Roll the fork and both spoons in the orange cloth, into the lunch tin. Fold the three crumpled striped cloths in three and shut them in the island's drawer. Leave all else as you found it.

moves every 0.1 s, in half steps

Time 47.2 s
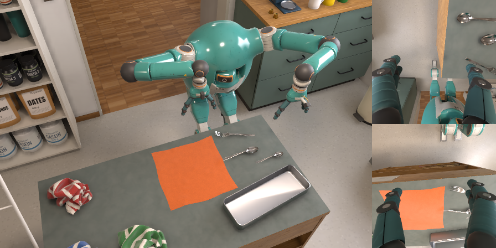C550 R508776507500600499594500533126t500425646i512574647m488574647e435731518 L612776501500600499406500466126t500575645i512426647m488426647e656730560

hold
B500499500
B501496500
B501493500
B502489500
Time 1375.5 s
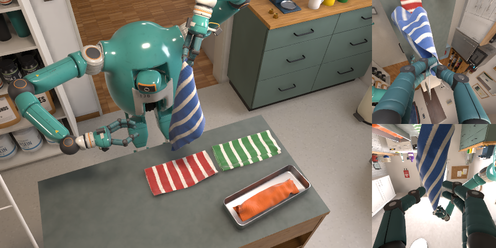C550 R444743447594504533467501594032t500475645i512524646m488524646e336720476 L497675466473582449530457415000t500502645i512498647m488494647e546664552

hold
hold
hold
hold
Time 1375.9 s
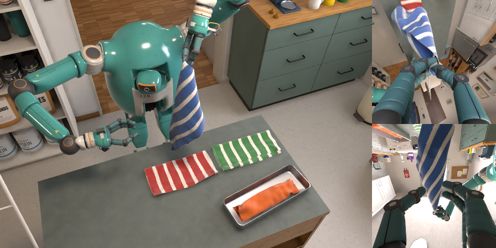C550 R444743447594504533467501594032t500475645i512524646m488524646e336720476 L497675466473582449530457415000t500502645i512498647m488494647e546664552

hold
hold
hold
hold
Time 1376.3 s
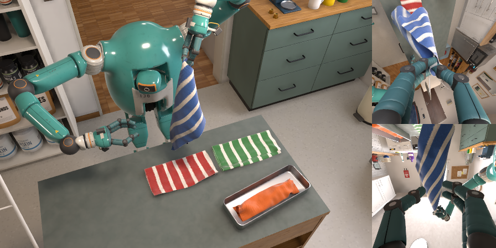C550 R444743447594504533467501594032t500475645i512524646m488524646e336720476 L497675466473582449530457415000t500502645i512498647m488494647e546664552

hold
hold
hold
hold
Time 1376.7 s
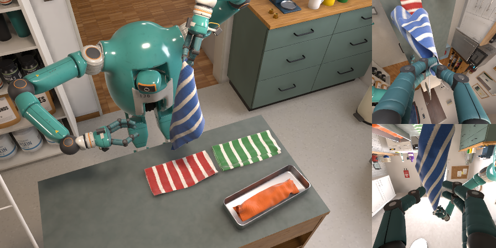C550 R444743447594504533467501594032t500475645i512524646m488524646e336720476 L497675466473582449530457415000t500502645i512498647m488494647e546664552

hold
hold
hold
hold
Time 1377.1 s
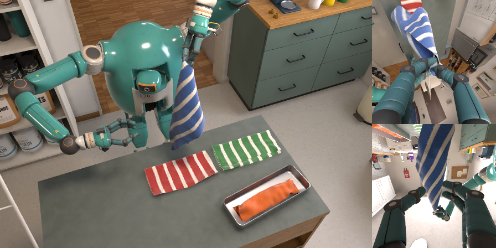C550 R444743447594504533467501594032t500475645i512524646m488524646e336720476 L497675466473582449530457415000t500502645i512498647m488494647e546664552

hold
hold
hold
hold
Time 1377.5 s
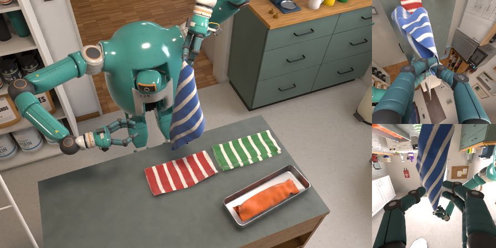C550 R444743447594504533466501594032t500475645i512524646m488524646e336720476 L497675466473582449530457415000t500502645i512498647m488494647e546664552

hold
hold
hold
hold
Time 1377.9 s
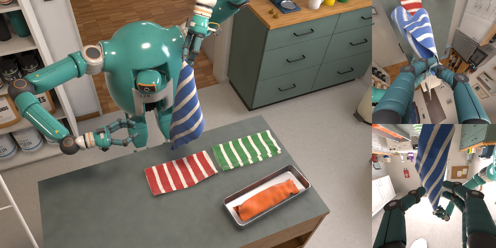C550 R444743447594504533467501594032t500475645i512524646m488524646e336720476 L497675466473582449530457415000t500502645i512498647m488494647e546664552

hold
hold
hold
hold
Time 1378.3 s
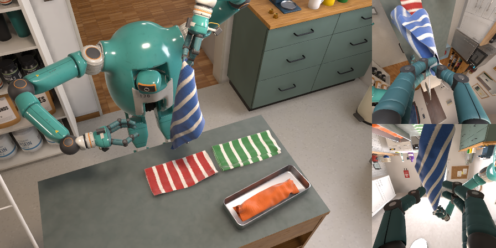C550 R444743447594504533467501594032t500475645i512524646m488524646e336720476 L497675466473582449530457415000t500502645i512498647m488494647e546664552

hold
hold
hold
hold
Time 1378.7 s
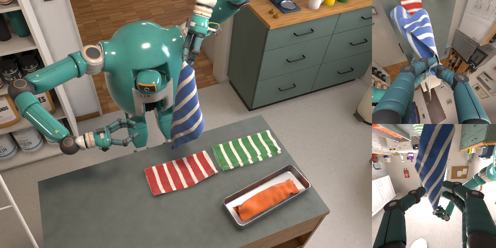C550 R444743447594504533467501594032t500475645i512524646m488524646e336720476 L497675466473582449530457415000t500502645i512498647m488494647e546664552

hold
hold
hold
hold
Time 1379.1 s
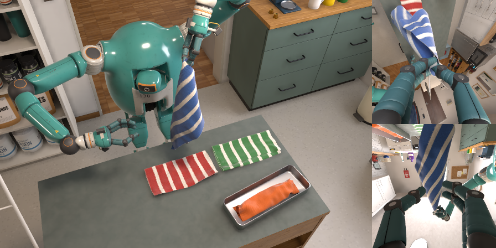C550 R444743447594504533467501594032t500475645i512524646m488524646e336720476 L497675466473582449530457415000t500502645i512498647m488494647e546664552

hold
hold
hold
hold
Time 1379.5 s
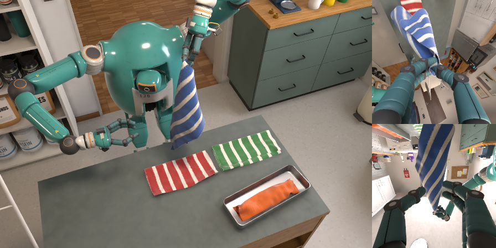C550 R444743447594504533467501594032t500475645i512524646m488524646e336720476 L497675466473582449530457415000t500502645i512498647m488494647e546664552

hold
hold
hold
hold
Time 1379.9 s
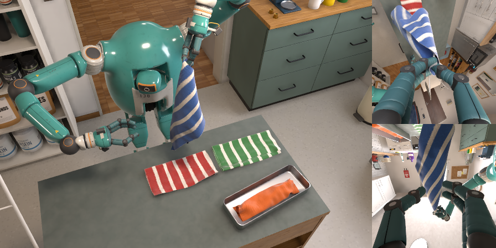C550 R444743447594504533467501594032t500475645i512524646m488524646e336720476 L497675466473582449530457415000t500502645i512498647m488494647e546664552

hold
hold
hold
hold
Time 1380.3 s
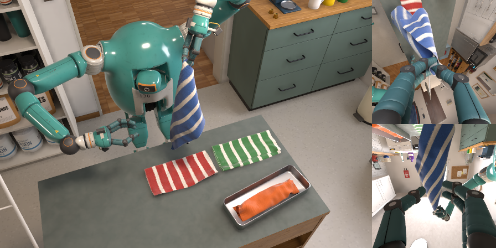C550 R444743447594504533467501594032t500475645i512524646m488524646e336720476 L497675466473581449530457415000t500502645i512498647m488494647e546664552

hold
hold
hold
hold
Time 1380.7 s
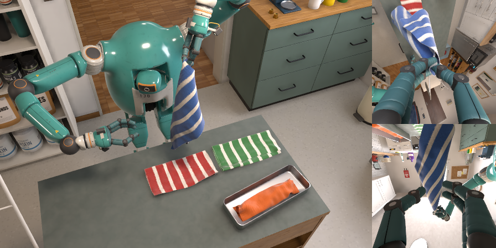C550 R444743447594504533467501594032t500475645i512524646m488524646e336720476 L497675466473582449530457415000t500502645i512498647m488494647e546664552

hold
hold
hold
hold
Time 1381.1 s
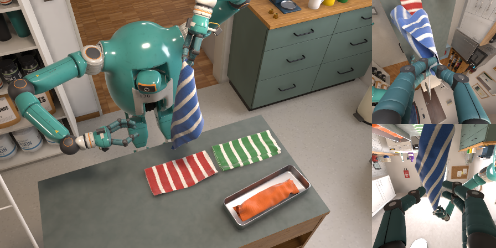C550 R444743447594504533467501594032t500475645i512524646m488524646e336720476 L497675466473582449530457415000t500502645i512498647m488494647e546664552

hold
hold
hold
hold
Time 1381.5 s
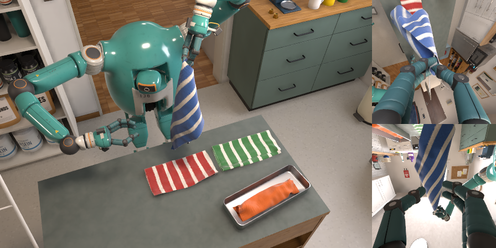C550 R444743447594504533467501594032t500475645i512524646m488524646e336720476 L497675466473582449530457415000t500502645i512498647m488494647e546664552

hold
hold
hold
hold
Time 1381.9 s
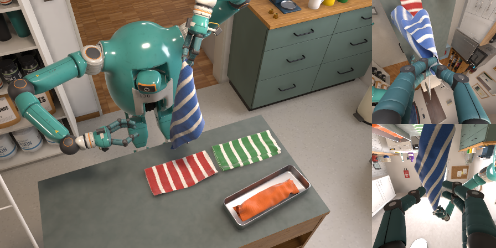C550 R444743447594504533467501594032t500475645i512524646m488524646e336720476 L497675466473582449530457415000t500502645i512498647m488494647e546664552

hold
hold
hold
hold
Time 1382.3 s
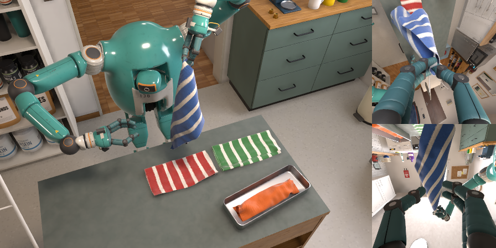C550 R444743447594504533467501594032t500475645i512524646m488524646e336720476 L497675466473582449530457415000t500502645i512498647m488494647e546664552

hold
hold
hold
hold
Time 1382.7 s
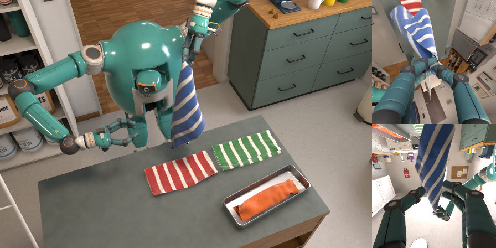C550 R444743447594504533467501594032t500475645i512524646m488524646e336720476 L497675466473582449530457415000t500502645i512498647m488494647e546664552

hold
hold
hold
hold
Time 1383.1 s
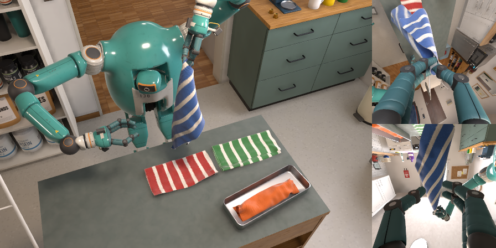C550 R444743447594504533467501594032t500475645i512524646m488524646e336720476 L497675466473582449530457415000t500502645i512498647m488494647e546664552

hold
hold
hold
hold
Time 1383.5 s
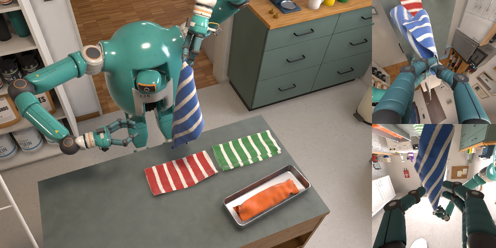C550 R444743447594504533467501594032t500475645i512524646m488524646e336720476 L497675466473582449530457415000t500502645i512498647m488494647e546664552

hold
hold
hold
hold
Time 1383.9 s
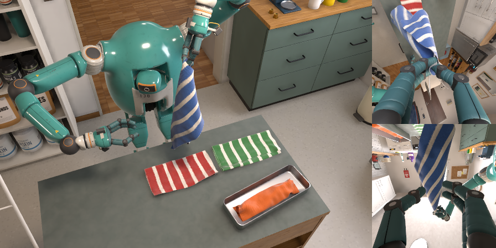C550 R444743447594504533467501594032t500475645i512524646m488524646e336720476 L497675466473582449530457415000t500502645i512498647m488494647e546664552

hold
hold
hold
hold
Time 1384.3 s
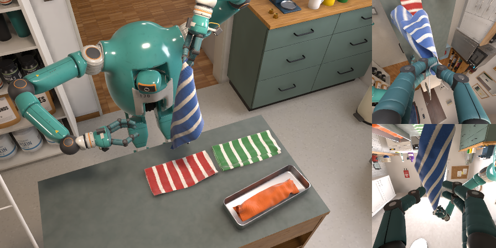C550 R444743447594504533467501594032t500475645i512524646m488524646e336720476 L497675466473582449530457415000t500502645i512498647m488494647e546664552

hold
hold
hold
hold
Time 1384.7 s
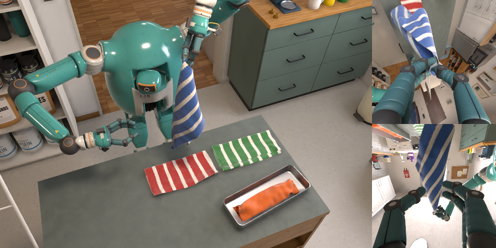C550 R444743447594504533467501594032t500475645i512524646m488524646e336720476 L497675466473582449530457415000t500502645i512498647m488494647e546664552

hold
hold
hold
hold
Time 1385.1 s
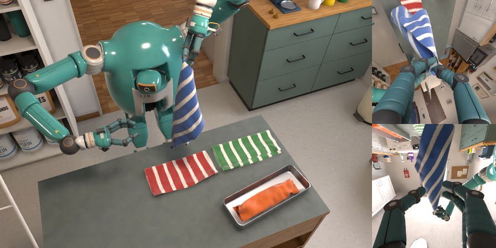C550 R444743447594504533467501594032t500475645i512524646m488524646e336720476 L497675466473582449530457415000t500502645i512498647m488494647e546664552

hold
hold
hold
hold
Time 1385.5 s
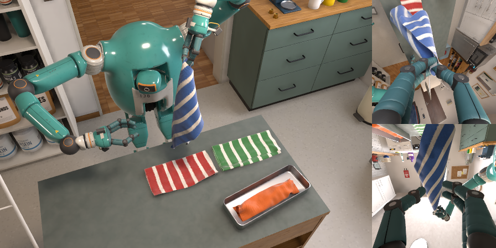C550 R444743447594504533467501594032t500475645i512524646m488524646e336720476 L497675466473582449530457415000t500502645i512498647m488494647e546664552

hold
hold
hold
hold
L500500500494518489500
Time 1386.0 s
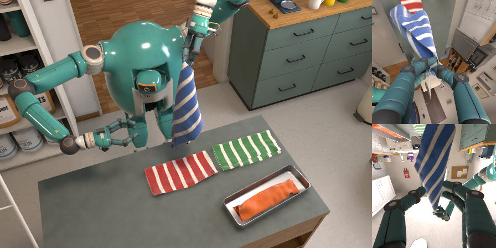C550 R444743447594504533467501594032t500475645i512524646m488524646e336720476 L497675466473582449530457415000t500502645i512498647m488494647e546664552

L500500500487538476500
L500500500484548470500e501502496
L500500500483552467500
L500500500481558463500
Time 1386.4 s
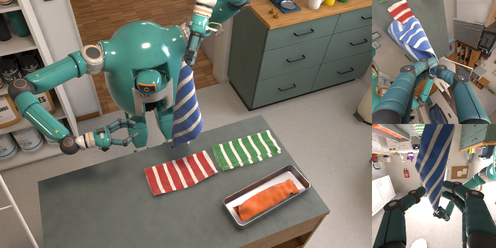C550 R444743447594504533466501594032t500475645i512524646m488524646e336719476 L497675466473582449491445417000t500502645i512498647m488493648e546665551

L500502498481560463500
L500500500478564461500
L500500500478568458500
L500500502478570458500t500475484
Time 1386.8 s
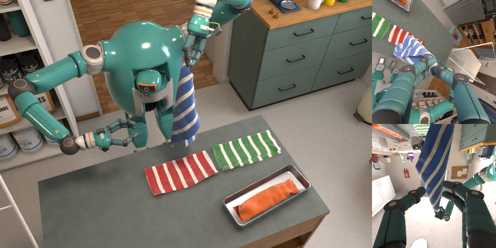C550 R444743447594504533466501594032t500475645i512524646m488524646e336720476 L497675466473582449439444443000t500502645i512498647m488493648e548668548

L498498500475572456500e505506493
L500500500475574454500
L500500500474576452500
L500498500474576452500
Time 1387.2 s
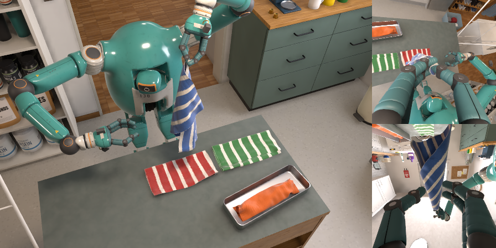C550 R444743447594504533467501594032t500475645i512524646m488524646e336720476 L497675466473581448406467496000t500501645i512499647m488493648e549670546

L500500500474576452500
R500500500502500500500 L500500500474576452500e500504492
L500500500476576452500
L500500500477576454500
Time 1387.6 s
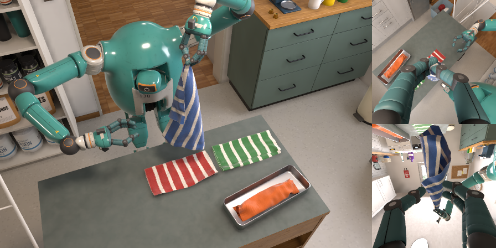C550 R444743447594503533467500594032t500475645i512524646m488524646e336720476 L497675466474582449415505552000t500501645i512499647m488493648e549672544

L498500500475574456500
L500500500475572456500
L500500500477570456500
L500500500479566457500
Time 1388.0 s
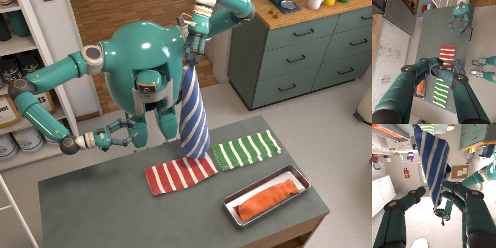C550 R444743447594503533467500594032t500475645i512524646m488524646e336720476 L497675466473581449461540583000t500501645i512499647m488493648e550674541

L500500500480562461500e499502496
L500500500481558465500
L500500500481554467500
L500502500484550469500
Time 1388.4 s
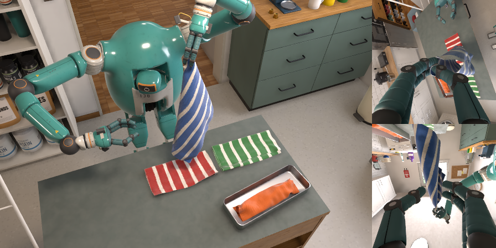C550 R444743447594503533467500594032t500475645i512524646m488524646e336720476 L497675466473581449512556582000t500501645i512500647m488493648e550675540

L500500500486544472500
L500500500491526483500
hold
hold
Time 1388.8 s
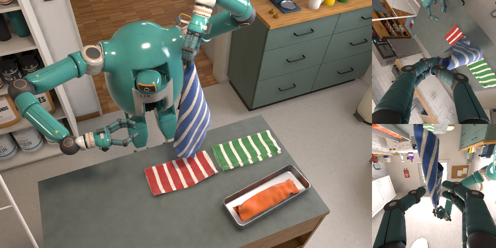C550 R444743447594503533467500594032t500475645i512524646m488524646e336720476 L497675466473581448536558573000t500501645i512500647m488493648e550676539

hold
hold
hold
hold
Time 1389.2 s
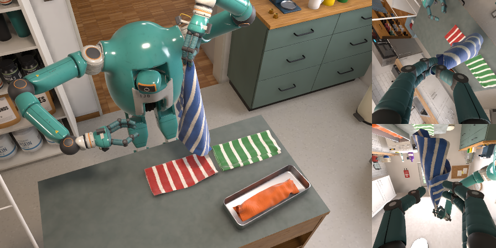C550 R444743447594503533467500594032t500475645i512524646m488524646e336720476 L497675466473581448535558573000t500501645i512500647m488493648e550676539

hold
hold
hold
hold
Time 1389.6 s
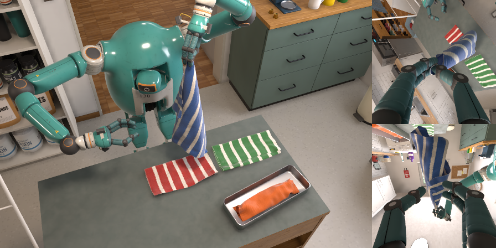C550 R444743447594503533467500594032t500475645i512524646m488524646e336720476 L497675466473581448535558573000t500501645i512500647m488493648e550676539

hold
hold
hold
hold
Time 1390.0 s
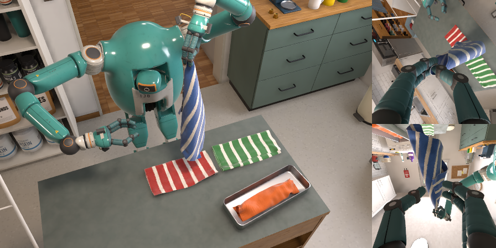C550 R444743447594503533467500594032t500475645i512524646m488524646e336720476 L497675466473581448535558573000t500501645i512500647m488493648e550676539

hold
hold
hold
hold
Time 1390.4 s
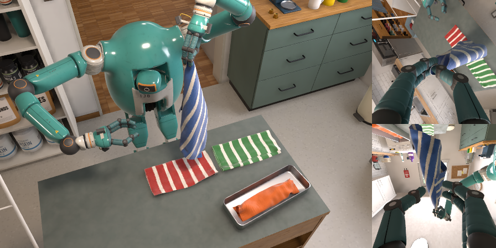C550 R444743447594503533467500594032t500475645i512524646m488524646e336720476 L497675466473581448535558573000t500501645i512500647m488493648e550676539

hold
hold
hold
hold
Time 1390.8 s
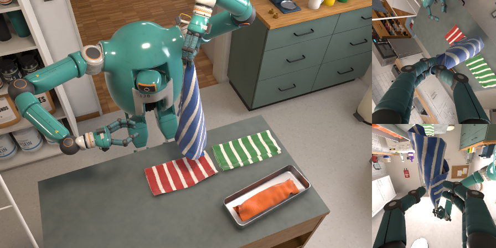C550 R444743447594503533467500594032t500475645i512524646m488524646e336720476 L497675466473581448535558573000t500501645i512500647m488493648e550676539

hold
hold
hold
hold
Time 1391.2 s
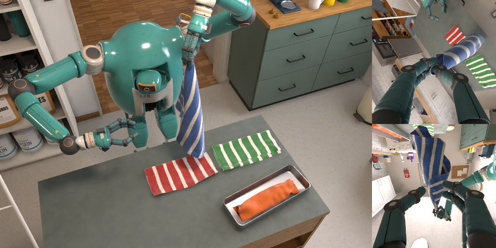C550 R444743447594503533467500594032t500475645i512524646m488524646e336720476 L497675466473581448535558573000t500501645i512500647m488493648e550676539

hold
hold
hold
hold
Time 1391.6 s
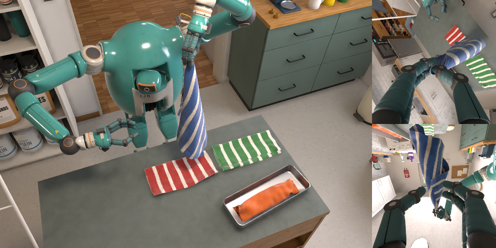C550 R444743447594503533467500594032t500475645i512524646m488524646e336720476 L497675466473581448535558573000t500501645i512500647m488493648e550676539

hold
hold
hold
hold
